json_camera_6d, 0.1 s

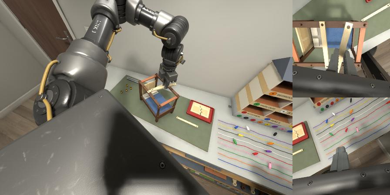R 538 264 349, 37 14 92, 76 53 -39, 0. L 111 -69 608, 0 61 80, 32 75 -58, 13. Base. Head 46 53. Camera 1533, 0 -60 -80
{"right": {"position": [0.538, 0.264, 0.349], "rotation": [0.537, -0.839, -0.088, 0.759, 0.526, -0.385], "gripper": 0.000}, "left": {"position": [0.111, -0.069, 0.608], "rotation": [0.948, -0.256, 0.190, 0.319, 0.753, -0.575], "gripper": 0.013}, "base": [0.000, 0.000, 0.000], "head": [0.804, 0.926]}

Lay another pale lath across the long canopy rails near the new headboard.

{"right": {"position": [0.538, 0.264, 0.349], "rotation": [0.537, -0.839, -0.088, 0.758, 0.526, -0.386], "gripper": 0.000}, "left": {"position": [0.078, -0.105, 0.645], "rotation": [0.898, -0.355, 0.262, 0.441, 0.716, -0.541], "gripper": 0.000}, "base": [0.000, 0.000, 0.000], "head": [0.804, 0.926]}
